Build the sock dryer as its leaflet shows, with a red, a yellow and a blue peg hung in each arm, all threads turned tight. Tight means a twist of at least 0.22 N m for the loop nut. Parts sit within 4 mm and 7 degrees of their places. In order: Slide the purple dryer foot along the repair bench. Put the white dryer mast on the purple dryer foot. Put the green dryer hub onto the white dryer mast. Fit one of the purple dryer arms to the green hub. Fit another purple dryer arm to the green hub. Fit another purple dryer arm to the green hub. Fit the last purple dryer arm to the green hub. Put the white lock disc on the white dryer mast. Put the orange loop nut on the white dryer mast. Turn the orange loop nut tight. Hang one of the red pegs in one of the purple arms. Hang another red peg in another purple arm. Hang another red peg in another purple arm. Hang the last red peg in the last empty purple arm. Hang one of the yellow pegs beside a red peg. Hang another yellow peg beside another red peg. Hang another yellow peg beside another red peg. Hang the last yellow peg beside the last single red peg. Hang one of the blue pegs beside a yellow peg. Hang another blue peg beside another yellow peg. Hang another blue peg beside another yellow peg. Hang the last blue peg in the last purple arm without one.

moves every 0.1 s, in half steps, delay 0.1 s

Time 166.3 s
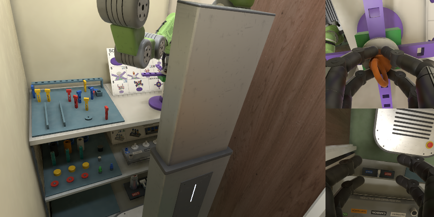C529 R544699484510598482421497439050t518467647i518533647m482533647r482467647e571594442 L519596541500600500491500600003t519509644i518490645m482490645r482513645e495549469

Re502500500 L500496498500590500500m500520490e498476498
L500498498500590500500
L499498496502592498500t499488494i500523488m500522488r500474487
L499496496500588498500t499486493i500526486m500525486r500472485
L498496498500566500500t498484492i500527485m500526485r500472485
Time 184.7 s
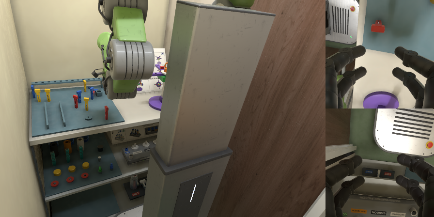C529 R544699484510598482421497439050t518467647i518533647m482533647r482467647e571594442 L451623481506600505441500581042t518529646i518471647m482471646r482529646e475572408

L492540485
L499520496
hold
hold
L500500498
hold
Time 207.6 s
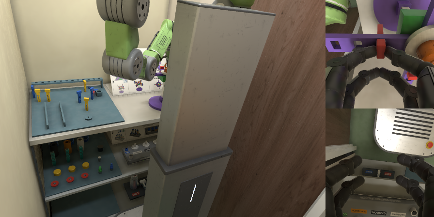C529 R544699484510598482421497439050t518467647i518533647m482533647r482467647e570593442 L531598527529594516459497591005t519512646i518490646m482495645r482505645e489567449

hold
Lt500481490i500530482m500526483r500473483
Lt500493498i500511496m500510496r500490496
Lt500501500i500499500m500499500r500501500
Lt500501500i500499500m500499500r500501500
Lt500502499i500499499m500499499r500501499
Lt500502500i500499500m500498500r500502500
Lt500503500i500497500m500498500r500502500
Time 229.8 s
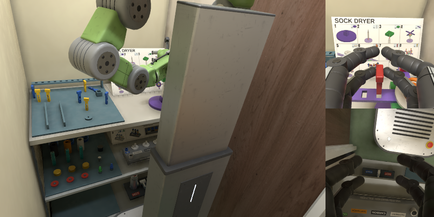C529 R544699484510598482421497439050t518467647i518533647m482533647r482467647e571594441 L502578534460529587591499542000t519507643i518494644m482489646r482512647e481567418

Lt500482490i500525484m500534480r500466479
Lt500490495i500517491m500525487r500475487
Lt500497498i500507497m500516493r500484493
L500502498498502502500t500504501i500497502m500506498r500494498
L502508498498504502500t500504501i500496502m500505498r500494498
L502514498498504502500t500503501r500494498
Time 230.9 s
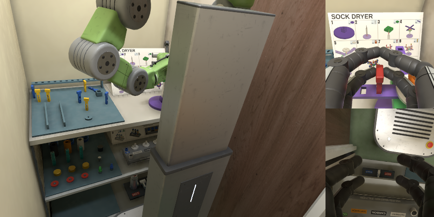C529 R544699484510598482421497439050t518467647i518533647m482533647r482467647e571594441 L503583534462530587592501540000t519505643i518495643m482490646r482511646e481568418

Lt500496498i500508496m500516493r500483492
Lt500503501i500498501m500507498r500493497
Lt500504502i500496502m500505499r500494498
L500500498t500504501
Lt500498499i500504498m500512495r500487495
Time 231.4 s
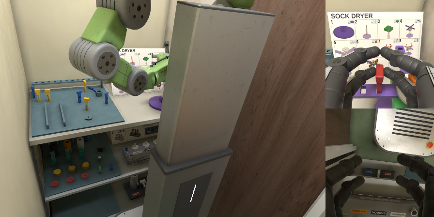C529 R544699484510598482421497439050t518467647i518533647m482533647r482467647e571594441 L503583534462530587592501540001t519509644i518492645m482488647r482512647e481568418

Lt500486493i500520489m500526486r500473487
L498504498t500483491i500524486m500530483r500470483
L498510498t500490495i500515492m500523488r500477488
L498508498496500498500t500497499i500505498m500514494r500487494
L500502500492500497500t500503501i500496502m500506498r500495498
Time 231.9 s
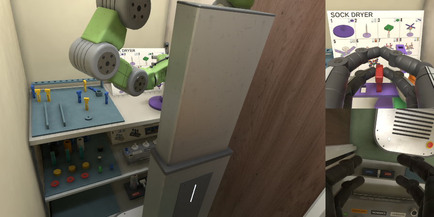C529 R544699484510598482421497439050t518467647i518533647m482533647r482467647e571594441 L503585534462531587592501540000t519506643i518495643m482489647r482511647e481569418

L498498502485500494500t500503501
L498498504477500489500m500506498
L498494504470500486500t500499500i500501500m500508497r500492497e511482524
L497494506464500483500t500495499i500507497m500512495r500488495e516482534
Re500498500 L497496506460500481500m500511495e516486544
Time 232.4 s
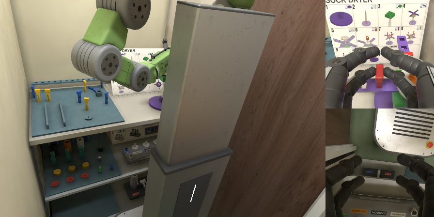C529 R544699484510598482421497439050t518467647i518533647m482533647r482467647e571594441 L502585535466553578592501540000t519507644i518493645m482488647r482512647e483565423

L497498508458500480500i500505498
L497498508458500482500t500500501i500500501m500506498r500494498e517476559
L495498505458500482500e514474560
L495500505458500480500
L497500506458500480500t500498499i500503499m500508497r500492497
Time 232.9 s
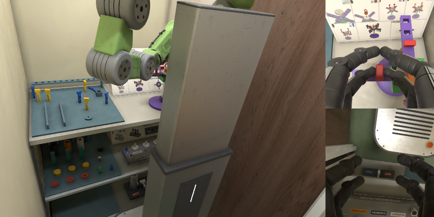C529 R544699484510598482421497439050t518467647i518533647m482533647r482467647e571594441 L502586537477582552592501540000t519507645i518492646m482488647r482512647e487558437

L497500506458500480500t500497498i500505497m500510496r500490496
L495500505458500480500i500505498
L495502505460500483500t500499500i500502500m500507498r500493498
L495502505460500483500i500501500m500506498r500494498
L496502503466500483500
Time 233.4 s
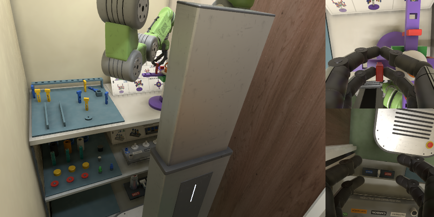C529 R544699484510598482421497439050t518467647i518533647m482533647r482467647e571594441 L501588538491598517592501540000t519507645i518493646m482488647r482512647e487545455

L498502502472498486500
L498500498479498491500
L498498498487500494500i500502499
hold
hold
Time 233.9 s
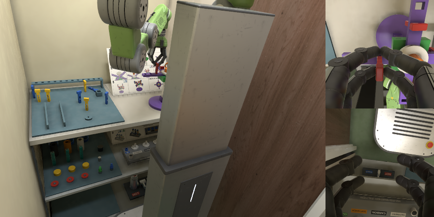C529 R544699484510598482421497439050t518467647i518533647m482533647r482467647e571594441 L501588539499600500592501540000t519507645i518493646m482488647r482512647e486539464

hold
Li500503499
Lt500498499
Lt500497500
Li500503499
L499498496
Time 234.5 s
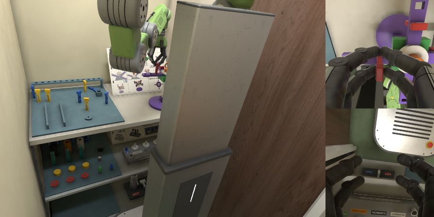C529 R544699484510598482421497439050t518467647i518533647m482533647r482467647e571594441 L501588539499600500592501540000t519506646i518493646m482488647r482512647e486539464

hold
hold
hold
L498514498
L498530498
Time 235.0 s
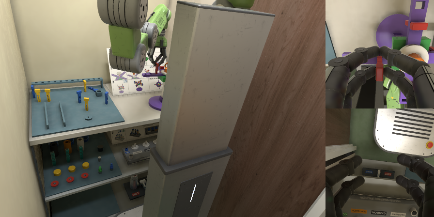C529 R544699484510598482421497439050t518467647i518533647m482533647r482467647e571594441 L501589539499600501592501540000t519506646i518493646m482488647r482512647e486540464

L499544496
L499544496
L499536496
L499522496
L501510496
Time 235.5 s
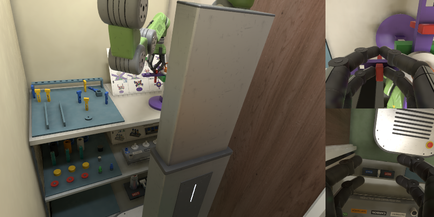C529 R544699484510598482421497439050t518467647i518533647m482533647r482467647e571594441 L501599538499600500592501540000t519506646i518493646m482488647r482512647e486545463

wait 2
L498502498
hold
Lt500501499i500501499m500504498r500496498
Lt500507500i500495500m500499499r500501499
Lt500510501i500491501m500496500r500504500
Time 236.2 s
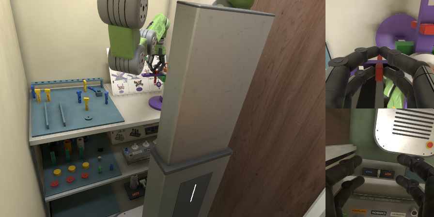C529 R544699484510598482421497439050t518467647i518533647m482533647r482467647e571594441 L501599538499600500592501540000t519507646i518493646m482488647r482512647e486545463

Lt500509501m500496500r500505500
Lm500496500
Lr500504501
Lm500497500r500504501
L499496496
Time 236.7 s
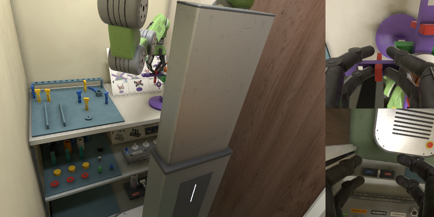C529 R544699484510598482421497439050t518467647i518533647m482533647r482467647e571594441 L501599538499600500592501540017t519516647i518484647m482483646r482515646e486546463

L499480496m500500501
L500466498m500501500
L500466498r500499500
L500476498
L498486498r500498500
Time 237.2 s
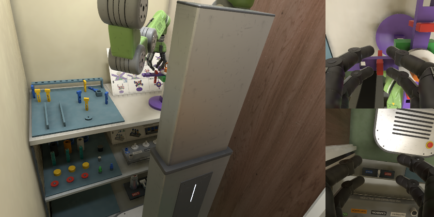C529 R544699484510598482421497439050t518467647i518533647m482533647r482467647e571594441 L501594538499600501592501540017t519517647i518484647m482483647r482518647e486542463

hold
hold
hold
L491492495500492498500i500499500
L481486491500484498500
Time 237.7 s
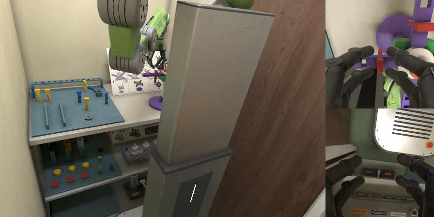C529 R544699484510598482421497439050t518467647i518533647m482533647r482467647e571594441 L500593538499600500591501542017t519517647i518484647m482483647r482517647e486542463

L463488487498468498500
L446496483496452499500
L424506480496436498500
L412510477496426498500
L407514474497420496500
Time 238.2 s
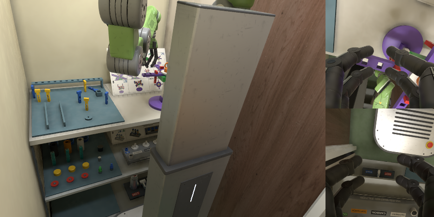C529 R544699484510598482421497439050t518467647i518533647m482533647r482467647e571594441 L485593534502600498562500578018t519517647i518483647m482483647r482517647e478545460

L405512474499418496500
L405514474499418496500
L405514474499418496500
L407514474499418496500
L407512474499418496500
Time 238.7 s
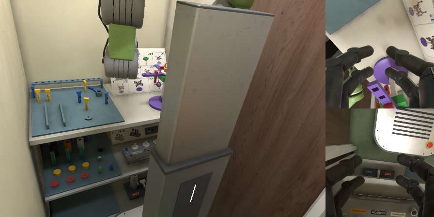C529 R544699484510598482421497439050t518467647i518533647m482533647r482467647e571594441 L460596528507600501492500600018t519517647i518483647m482483647r482517647e467553454

L407514474501416496500
L407514474501418496500
L407514474502418496500
L407512474502418498500
L407514472502418498500
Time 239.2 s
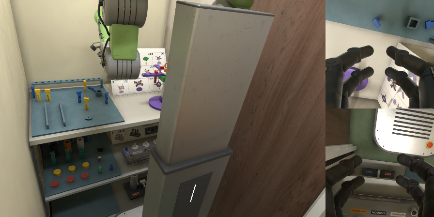C529 R544699484510598482421497439050t518467647i518533647m482533647r482467647e571594441 L435600522508599508426501567018t519517647i518483647m482483647r482517647e458561449

L407514472504418499500
L409514474504418499500e474518483
Re500496502 L409512474504416501500e473516488
L409512474504416501500
L409514474506418503500
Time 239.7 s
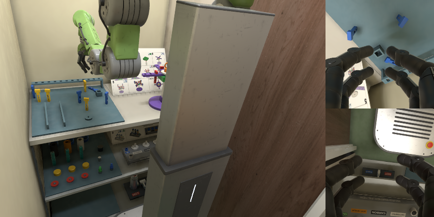C529 R544699484510598482421497439050t518467647i518533647m482533647r482467647e571594442 L410604516501599516400501497018t519517647i518483647m482483647r482517647e451567445

L408514476506418503500
L410512476504418502500
L410512476503418504500
L409512474503416506500
L411512474503416506500
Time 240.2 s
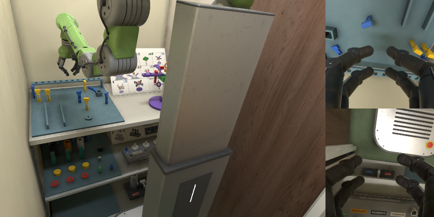C529 R544699484510598482421497439050t518467647i518533647m482533647r482467647e571594442 L385608510486598514429500430018t519517647i518483647m482483647r482517647e443569446

L410512476503416504500
L410512476503416506500
L408512478501416506500
L410512478499420506500
L412510479499422508500
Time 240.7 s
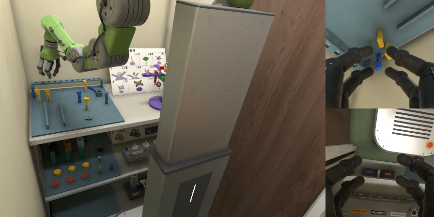C529 R544699484510598482421497439050t518467647i518533647m482533647r482467647e571594442 L361612504477597501496500400018t519517647i518483647m482483647r482517647e431564451

L424510482499430508500
L438506484499442506500
L459502489499460504500
L477500493501476504500
L492500497502490502500
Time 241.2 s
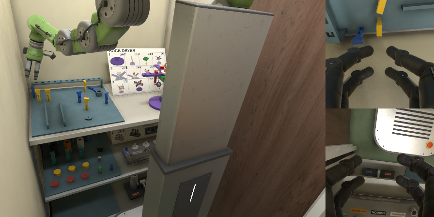C529 R543699484510598482421497439050t518467647i518533647m482533647r482467647e571594441 L346614500476596489540499408018t519517647i518483647m482483647r482517647e421553456

L500498498
hold
hold
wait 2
L506496501
hold
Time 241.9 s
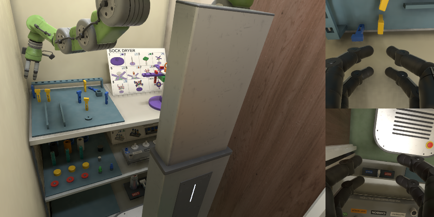C529 R543699484510598482421497439050t518467647i518533647m482533647r482467647e571594441 L345614500475596489542500409018t519517647i518483647m482483647r482517647e420552457

L506496499
hold
hold
hold
R502504500 L502502498
R502516500e498516502 L502514498e498508504
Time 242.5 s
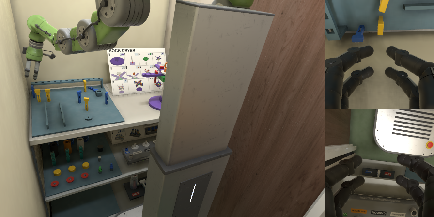C529 R544699484510598482421497439050t518467647i518533647m482533647r482467647e571594442 L346614500475596489542500409018t519517647i518483647m482483647r482517647e420552457

R502532498e500534502 L502530498e498526504
R500546498e500544502 L504544499e500542502
R500550500e497544506 L502548498e500542502
R502546500e498542504 L502546498e500540502
R502534498e502540496 L502534498e498540502
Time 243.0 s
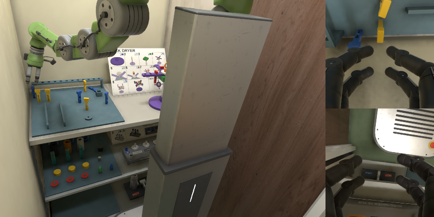C529 R543710484510598482421497439050t518467647i518533647m482533647r482467647e570604442 L346624500475596489542500409018t519517647i518483647m482483647r482517647e420562457

R502518498e503528494 L502514498e500526502
Le500510502
hold
hold
hold
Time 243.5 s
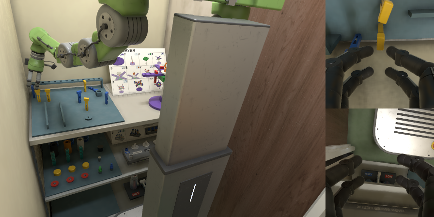C529 R544713484510598482421497439050t518467647i518533647m482533647r482467647e571608441 L345627500475596489542500409018t519517647i518483647m482483647r482517647e420565457

L502514498500502500500
L502526498498506500500
L502526498
L502514498
L502506498
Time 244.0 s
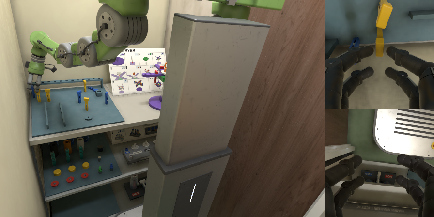C529 R544713484510598482421497439050t518467647i518533647m482533647r482467647e571608442 L345632500475596488540499408018t519517647i518483647m482483647r482517647e420566457

hold
L502498498
hold
hold
hold
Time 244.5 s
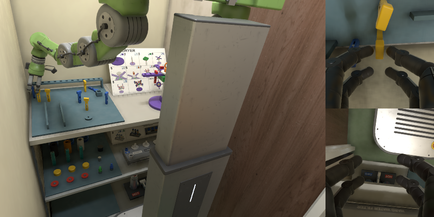C529 R544713484510598482421497439050t518467647i518533647m482533647r482467647e571608441 L345633500475596489540499408018t519517647i518483647m482483647r482517647e420566457

Lt500495500i500505500m500505500r500495500
hold
Lt500495500i500505500m500505500r500495500
Lt500495500i500506500m500505500r500494500
Lt500499500i500501500m500505500r500494500
Lm500505500r500494500
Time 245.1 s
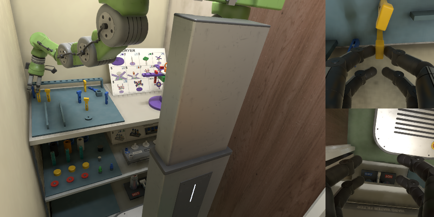C529 R544713484510598482421497439050t518467647i518533647m482533647r482467647e571608442 L345633500475596489540499408009t519512647i518487648m482490647r482509647e420566457

Lt500500499m500505500r500495500
Lt500493497i500509496m500506497r500493497
Lt500483492i500524488m500520489r500480488
Lt500474486i500536478m500532478r500468477
L504492499t500472484i500540474m500535475r500465474
L504482499
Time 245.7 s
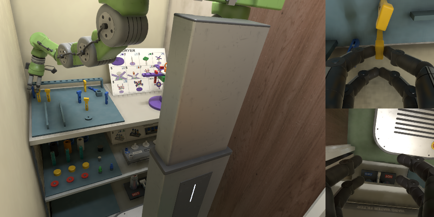C529 R544713484510598482421497439050t518467647i518533647m482533647r482467647e571608442 L345633500475596488540499408006t519510646i518488646m482494645r482504645e420566457

L502466498
L502446498
L504426499
L508408501500502500500
L524402503500506500500
